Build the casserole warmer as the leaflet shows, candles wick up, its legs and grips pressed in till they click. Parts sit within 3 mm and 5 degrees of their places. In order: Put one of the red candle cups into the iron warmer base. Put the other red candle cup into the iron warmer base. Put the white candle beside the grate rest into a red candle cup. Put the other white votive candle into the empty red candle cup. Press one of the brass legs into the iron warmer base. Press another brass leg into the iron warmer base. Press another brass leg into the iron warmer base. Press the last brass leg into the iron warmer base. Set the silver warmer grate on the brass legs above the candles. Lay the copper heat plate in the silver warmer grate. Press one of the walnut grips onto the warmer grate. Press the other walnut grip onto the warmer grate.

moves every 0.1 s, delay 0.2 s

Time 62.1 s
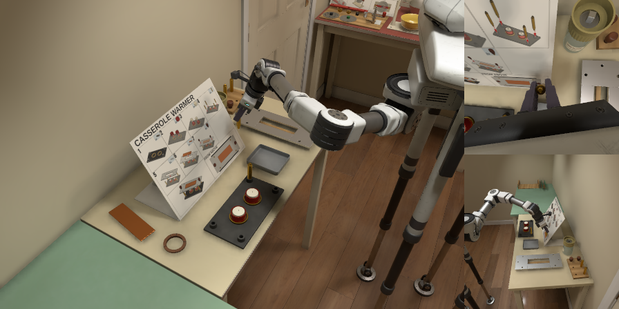C541 R496718537457590510523500597015e562661450

R486503434500489500500
R486504434500489500500
R485504434500489500500
R485505434500489500500
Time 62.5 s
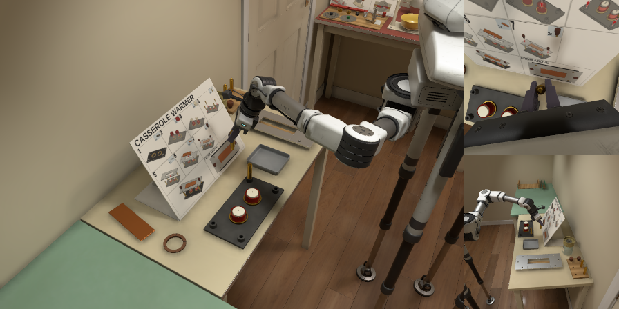C541 R491719509456590504508500600015e575664437

R485506435500489500500
R486509435500490500500
R486510435499490500500
R485512436499490501500
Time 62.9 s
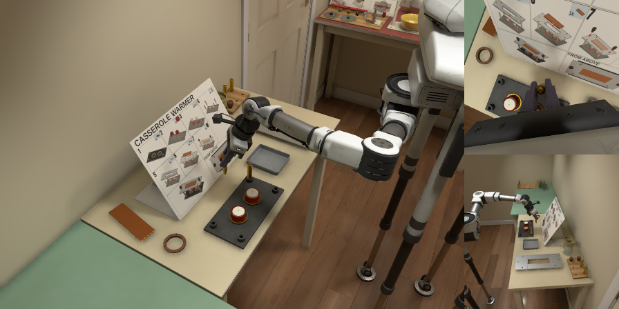C541 R484723477457590496490499600015e584667430

R485515437500491501500
R487518446500494500500
R490520460
R494516477499499501500
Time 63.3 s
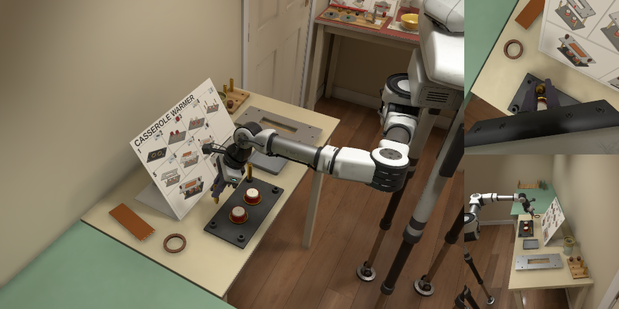C541 R479730452458590492479499598015e589673427

R498510490
hold
R500500500
hold
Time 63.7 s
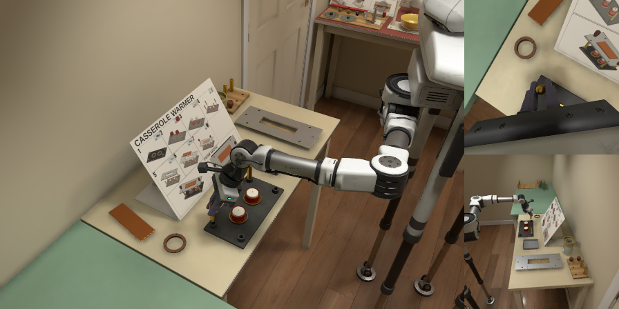C541 R478734448457590491479500598015e589676426

hold
R500500501
R500504501
R500508501
R500509500
R500508500
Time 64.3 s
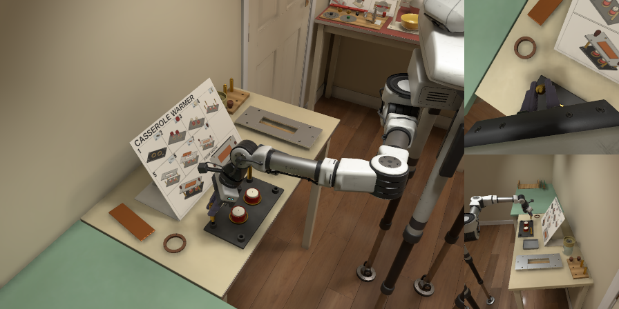C541 R478735448457590491479500598015e589677426

R500507500
R500507500
R500508500
R500508500
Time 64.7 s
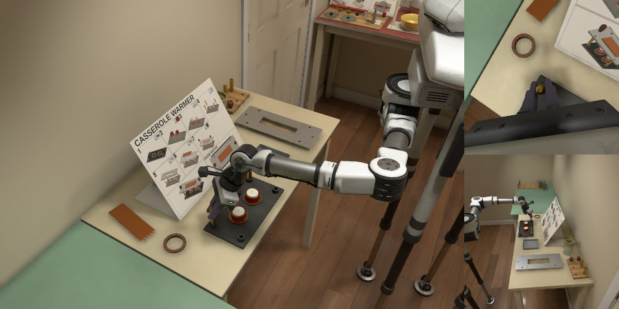C541 R478739448457590491479500598015e589679426

R500510500
R500512500
hold
hold
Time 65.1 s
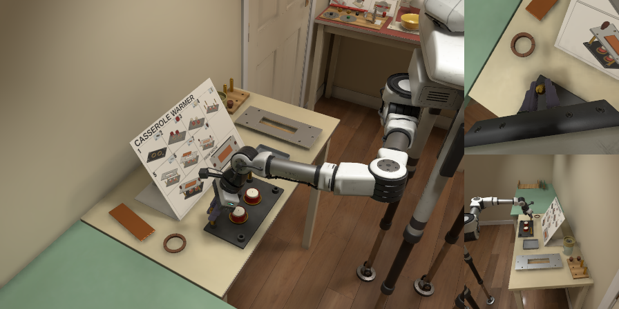C541 R478740448456589491479500598015e589679426

R499505500
R499499500
R500497500
hold
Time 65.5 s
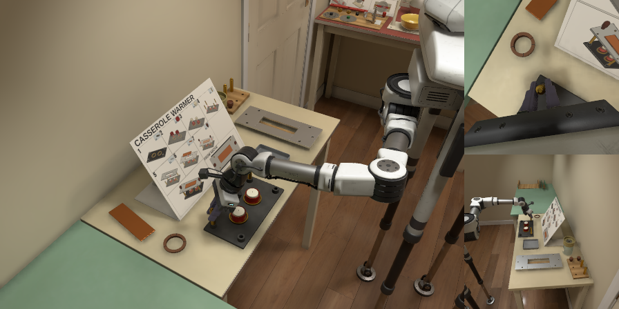C541 R478740448457590491479500598015e589679426

hold
R500499500
hold
hold
hold
R500500500
hold
hold
hold
R500500500500500500521
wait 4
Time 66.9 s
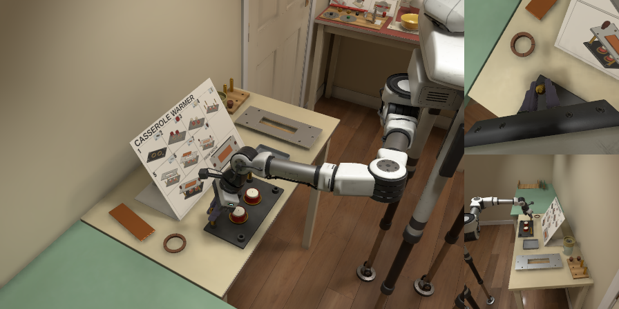C541 R478740448456590491479500598019e589679426

hold
R500498500
R500487500
R500473502
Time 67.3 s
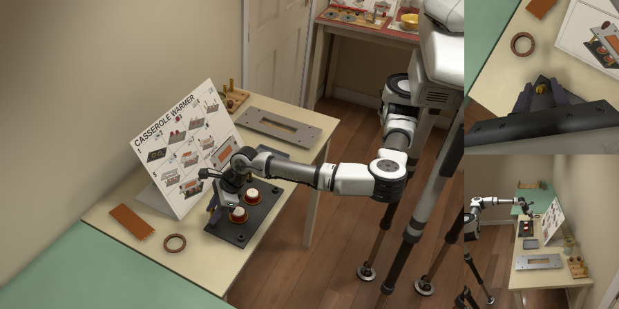C541 R478740448457590491479500598036e589679426

R501458508
R501447516
R501445528
R501448538500501500500
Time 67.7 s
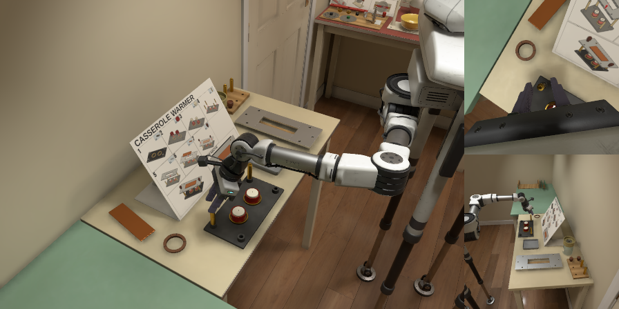C541 R478723451456589491479500598036e589670427

R501454546500503500500
R501459551500504500500
R501465556500506501500
R501469559500508501500e479493516
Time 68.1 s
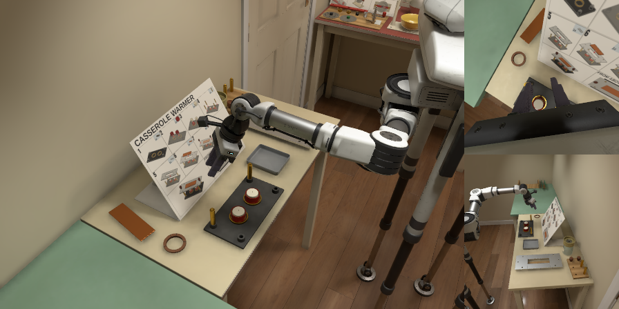C541 R478701473456589492483500599036e584659433

R502473561500508501500e475500517
R501477562501508501500e474496521
R501480563500508501500e471501523
R502482564500508501500e469503526
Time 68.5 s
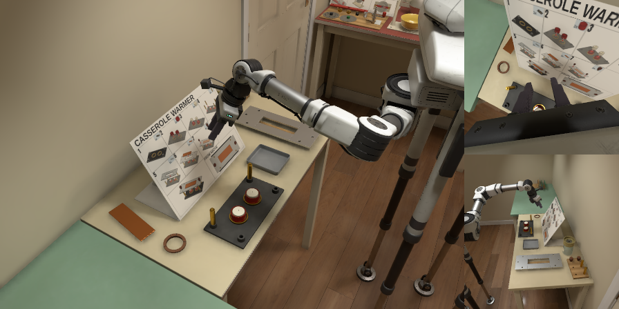C541 R478691495454589497494500600036e574656441

R502486565500508501500
R502488565500508501500
R503491566500509501500e470503535
R502494566501509501500e469509537
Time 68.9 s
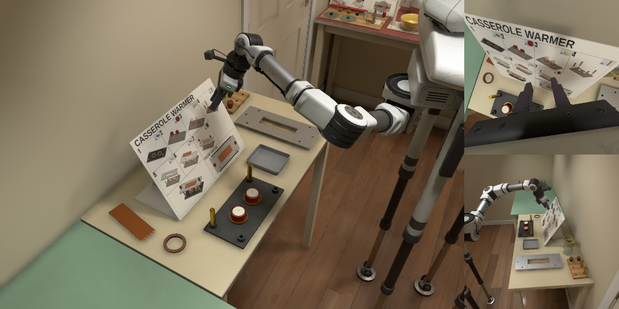C541 R479683527452588503507500600036e562654454

R501498566501508501500e473504540
R502500566500508501500
R504502566500508501500
R503505566501508502500
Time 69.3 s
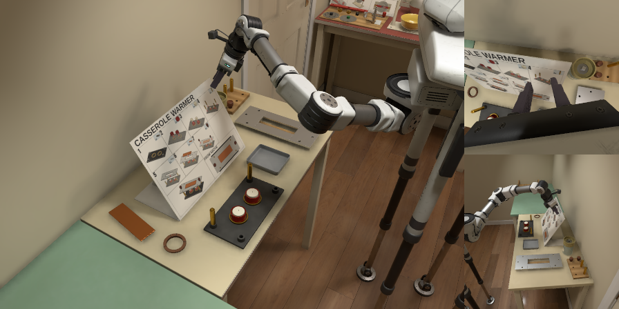C541 R479683552453588509518500598036e550656471

R503510565501508502500
R503513564500508501500
R503517563500508501500
R503522562501508501500
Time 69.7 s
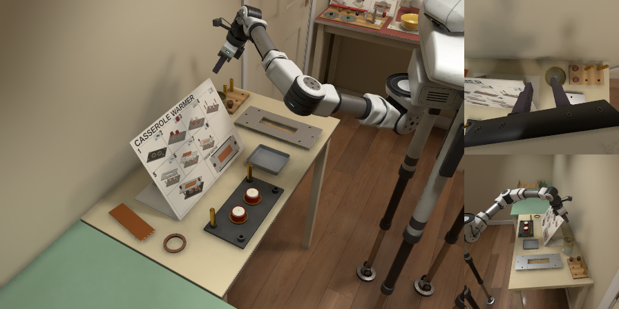C541 R480686580453587514529500596036e543656491

R504528560501509501500
R504532557501509502500
R504539552501508502500
R503545547501507501500
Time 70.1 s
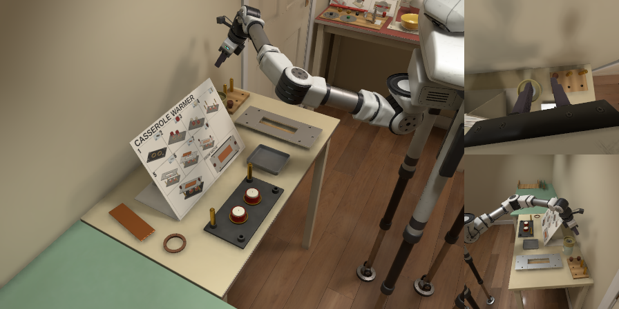C541 R482698606454586521541500591036e539662510

R503550540501507501500
R503552532501505501500
R503547521501503501500
R502537513
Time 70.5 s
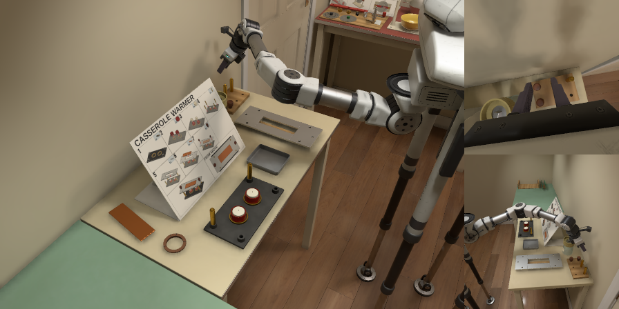C541 R483718623455585525549500587036e538673523

R501522506
R500509502
hold
hold
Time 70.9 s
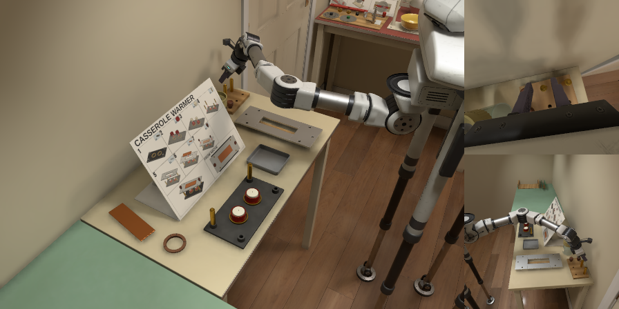C541 R484729627454585526550500586036e538678526

hold
R500501499
R500506499
R499513499
R499520500
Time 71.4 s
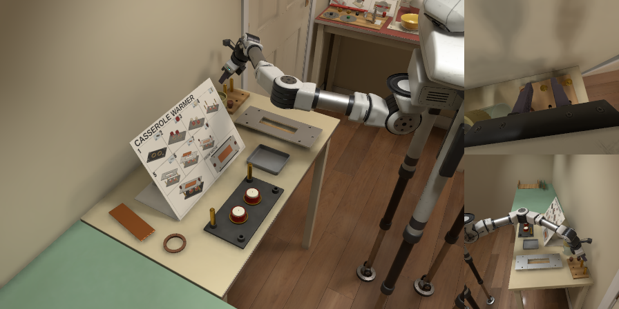C541 R484731627454585526550500586036e537679525

R500524500499500499500
R500521500
R500516500500500500500
R500512500
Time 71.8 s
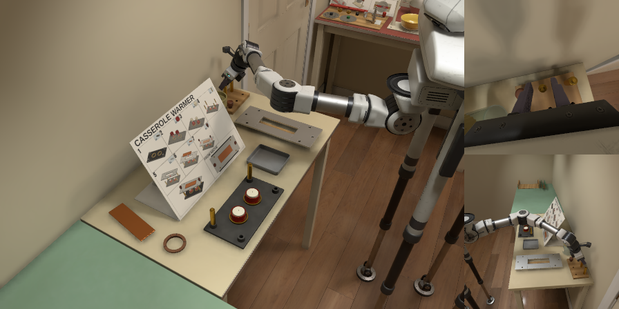C541 R484739627455586526550501586036e537683526

R500509500
R500504500
R500501500
R500500500
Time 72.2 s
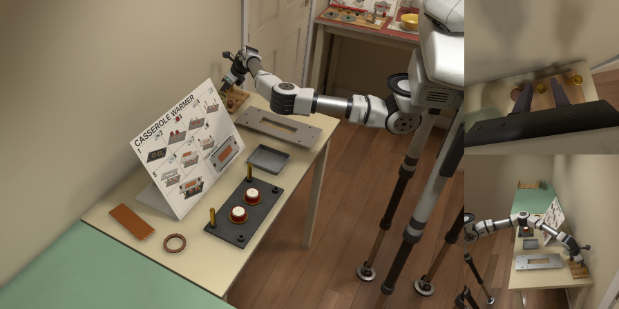C541 R484743627455585526550500586036e537685526

hold
R500500500500500500464
hold
hold
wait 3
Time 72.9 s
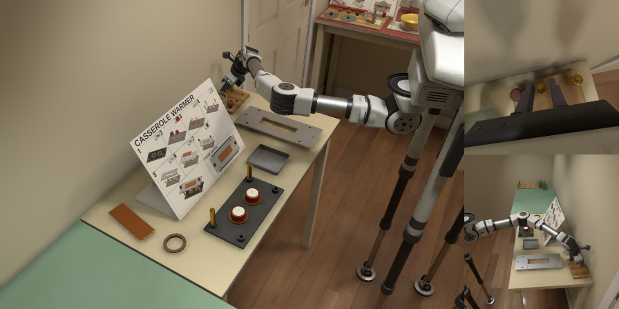C541 R484743627455585526550500586016e537685526

R500498500
R500488500
R501476498
R505464486500499500500
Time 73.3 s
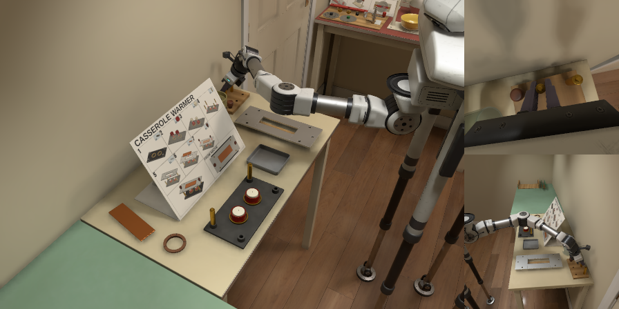C541 R484741627455585526550500586015e537684526

R509458471500498500500
R513462456500497500500
R516471446500496499500e499483449
R518480441499495499500
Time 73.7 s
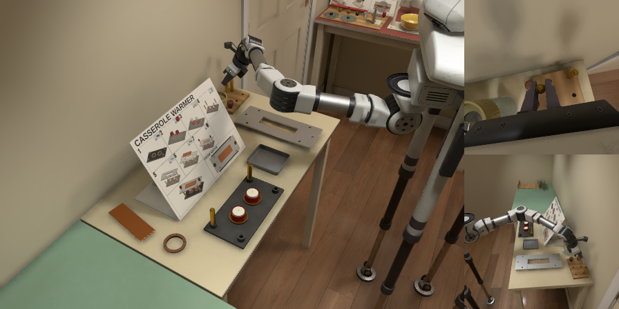C541 R487725616454585525548500588015e536675514

R518486439499494499500
R519490438499494499500
R519492437500494499500
R519495437500495500500
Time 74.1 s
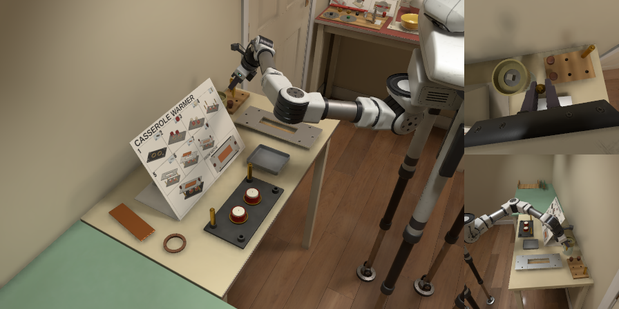C541 R495718591452585521541500591015e539669489

R519497437500495500500
R519499437499494499500
R519500437499494499500
R519502437500494499500
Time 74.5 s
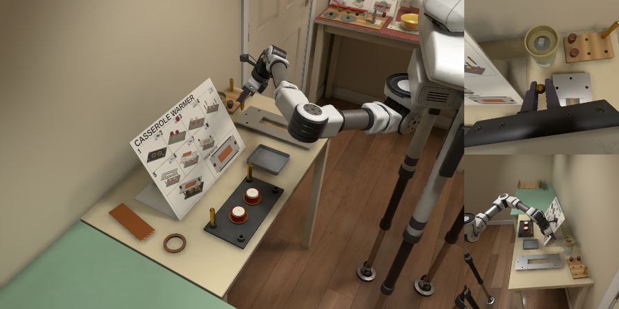C541 R504716561450585517533500595015e549667465

R519503437500494499500
R519504437500495499500
R520505438500495500500
R520508438500494500500
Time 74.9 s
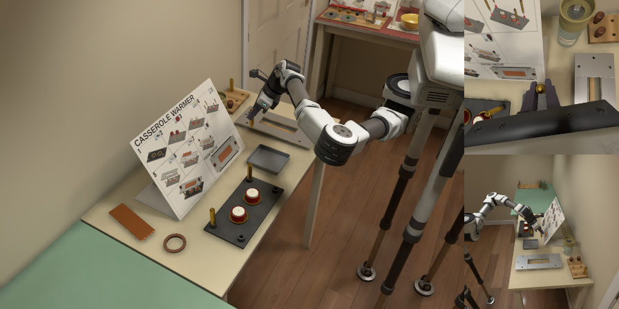C541 R512716537450585514526500597015e566669443

R519509438500494499500
R518511438500494499500
R519514439500494499500
R518518441500495500500
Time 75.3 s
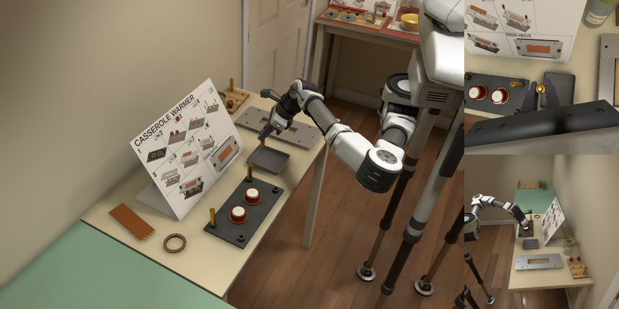C541 R520720511449585510518499598015e591675425

R517521445500496500500
R513523457
R509523472
R504516486
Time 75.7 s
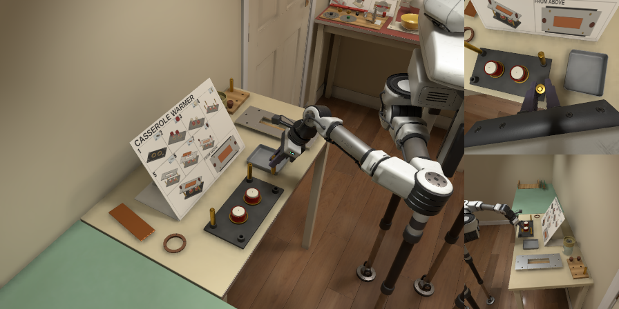C541 R527729489448585507512499599015e618684418

R501508496
hold
R500500500
hold
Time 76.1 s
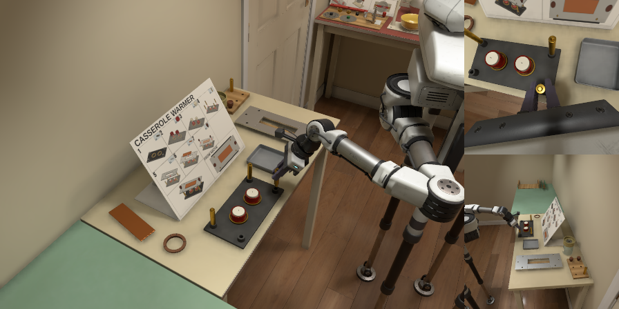C541 R528733485448585507512499599015e623687418

hold
R500504500
R500508500499500501500
R500508500
R500507500
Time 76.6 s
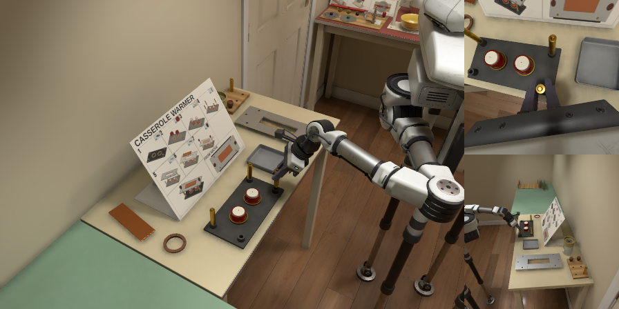C541 R528735485448585507512500599015e623688418

R500506500
R500507500
R500508500
R500509500
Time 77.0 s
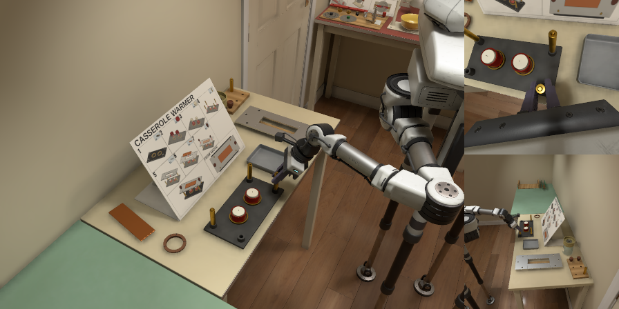C541 R528738485448585506512500599015e623690418

R501509500
R501511500
R500511499
R500510499
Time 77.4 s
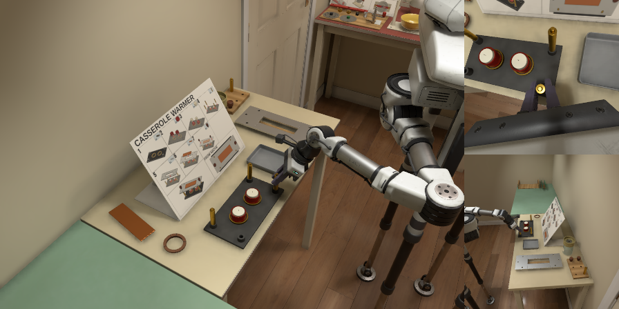C541 R528739485446584507512500599015e623691418

R500504499
R500498500
R501496500
hold
hold
